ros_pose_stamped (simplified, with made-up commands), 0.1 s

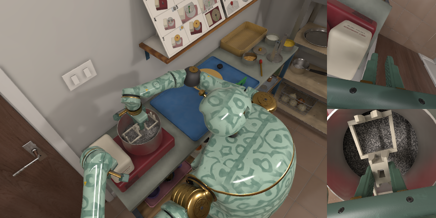R 501 86 216, 2 0 -100, 100 -10 2, 28. L 389 365 287, 20 3 -98, -16 99 0, 16. Base. Camera -19 408 1078, 45 -42 -79, -76 -65 -8
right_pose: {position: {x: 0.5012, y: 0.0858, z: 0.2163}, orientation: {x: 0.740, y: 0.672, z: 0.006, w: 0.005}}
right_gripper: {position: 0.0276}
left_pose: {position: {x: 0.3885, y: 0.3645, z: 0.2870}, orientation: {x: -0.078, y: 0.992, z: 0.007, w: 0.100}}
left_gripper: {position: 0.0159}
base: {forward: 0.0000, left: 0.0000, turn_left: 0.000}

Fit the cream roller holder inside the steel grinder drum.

right_pose: {position: {x: 0.5009, y: 0.0864, z: 0.2015}, orientation: {x: 0.741, y: 0.672, z: 0.006, w: 0.005}}
right_gripper: {position: 0.0173}
left_pose: {position: {x: 0.3885, y: 0.3649, z: 0.2869}, orientation: {x: -0.078, y: 0.992, z: 0.007, w: 0.100}}
